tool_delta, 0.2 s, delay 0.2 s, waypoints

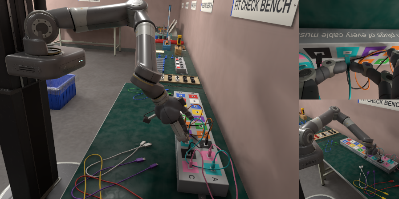R 166 444 723, 59 80 8, 3 -12 99, 5, tips 0 -17 159, 30 95 176, 0 11 161, -30 94 177. Base. Camera 1280, 2 39 92, 100 -6 0

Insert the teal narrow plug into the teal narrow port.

R502500503493503495495t500506496i500500500m500492496r500501500 B500500501
